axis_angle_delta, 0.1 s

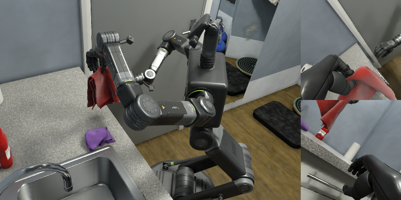R 460 -106 886, 63 41 -65, 56 34 76, 38, tips 15 20 124, 21 73 125, 4 73 125, -13 74 122, -27 76 109. L 469 111 1181, 0 0 -100, -62 79 0, 3, tips 18 -33 124, 22 -52 126, 4 -51 127, -13 -47 122, -28 -49 110. Base. Camera 189 1159 1920, 4 -77 -64, -99 -13 9

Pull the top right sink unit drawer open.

right position: 1.3 0.6 -4.2; rotation: 0.51 -0.81 0.29 10.3; gripper: 3.8; thumb: 0.0 0.0 0.0; index: 0.0 -0.1 0.0; middle: 0.0 0.0 0.0; ring: 0.0 0.1 0.0; little: 0.0 0.0 0.0
left position: 0.0 0.0 0.0; rotation: -0.25 0.90 -0.35 0.1; gripper: 0.0; thumb: 0.4 -4.6 -2.5; index: -0.4 2.9 -1.6; middle: 0.2 1.6 -1.0; ring: 0.0 0.0 0.0; little: 0.0 0.0 0.0
base: 0.0 0.0 0.0
